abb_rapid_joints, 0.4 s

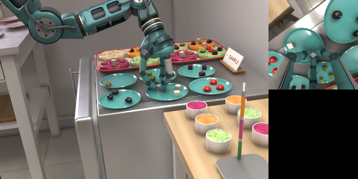R joints -19 27 78 -36 -86 -118, 551 91 873, 0 0 -100, -68 73 0, 16, tips 0 -16 153, 14 8 153, -15 8 153. Torso joints 727. Base. Camera 601 -752 1235, -14 90 -41, 99 11 -8
MoveAbsJ [-18.6,26.5,78.2,-35.9,-86.4,-117.9], vmax, fine, tool0;
g_MoveTo 15.7;
Set_thumb [0.0,-15.7,153.1];
Set_index [13.6,7.9,153.3];
Set_middle [-14.6,8.4,152.7];
Set_torso [726.8];
Set_base [0.0,0.0,0.0];

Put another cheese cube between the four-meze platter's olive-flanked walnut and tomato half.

MoveAbsJ [-18.7,26.7,80.2,-35.9,-88.3,-119.2], vmax, fine, tool0;
g_MoveTo 0.0;
Set_thumb [0.0,-13.2,151.6];
Set_index [8.4,4.7,150.6];
Set_middle [-10.5,5.4,150.6];
